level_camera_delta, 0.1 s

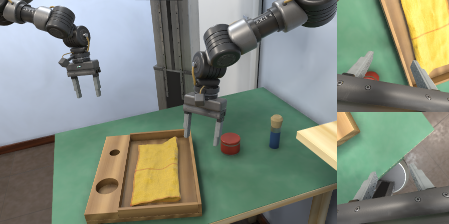R -337 468 1015, 5 98 -21, -97 9 21, 70. L 52 497 724, -15 97 -19, -85 -3 52, 82. Camera 601, -4 49 87, 100 9 0

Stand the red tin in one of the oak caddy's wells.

R500500500 L560506540514492491500
